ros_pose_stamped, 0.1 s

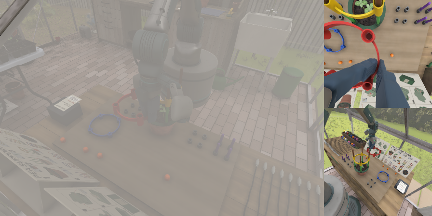R 564 245 1088, 0 0 -100, 2 100 0, 4. Base. Camera 885 570 1533, -57 -49 -66, -68 73 4
pose: {position: {x: 0.5637, y: 0.2453, z: 1.0877}, orientation: {x: -0.011, y: -1.000, z: -0.001, w: 0.001}}
gripper: {position: 0.0044}
base: {forward: 0.0000, left: 0.0000, turn_left: 0.000}

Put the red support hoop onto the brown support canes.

pose: {position: {x: 0.5576, y: 0.2454, z: 1.1382}, orientation: {x: -0.011, y: -1.000, z: 0.001, w: 0.003}}
gripper: {position: 0.0000}
base: {forward: 0.0001, left: 0.0003, turn_left: 0.000}
